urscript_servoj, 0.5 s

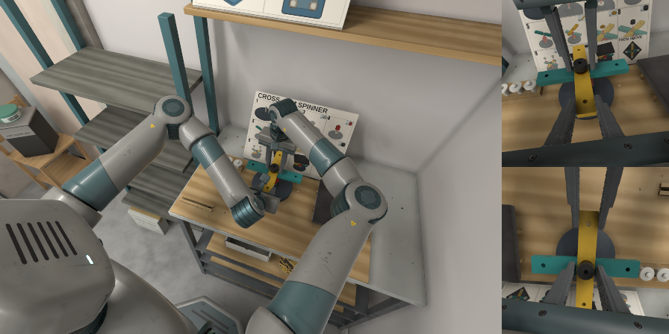R joints 90 15 -83 77 -92 96 -122, 687 -41 134, 0 1 -100, -6 100 0, 42. L joints 98 1 -109 117 -132 100 127, 594 -54 116, 76 11 -64, 14 -99 0, 36. Torso joints 696. Camera 119 -234 851, 56 29 -77, 48 -88 2
servoj([1.5729, 0.2633, -1.4486, 1.3372, -1.6000, 1.6842, -2.1320]) # right
rq_move(172) # right
servoj([1.7075, 0.0234, -1.8954, 2.0464, -2.3082, 1.7483, 2.2135]) # left
rq_move(184) # left
set_torso([0.696])

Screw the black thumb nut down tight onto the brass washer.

servoj([1.5790, 0.2618, -1.4593, 1.3374, -1.5988, 1.6805, -2.9030]) # right
servoj([1.7074, 0.0229, -1.8961, 2.0454, -2.3084, 1.7492, 2.2136]) # left
rq_move(255) # left
